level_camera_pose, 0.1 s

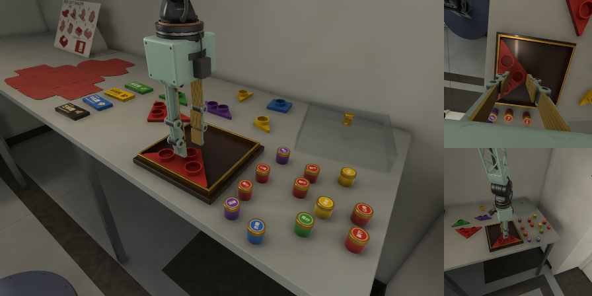R -76 338 515, 0 100 0, 58 0 82, 51. Base. Camera 1236, 1 57 82, 100 -1 0
R481584379500600500558500582051 B500500500

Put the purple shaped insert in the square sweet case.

R481584382500600500558500582051
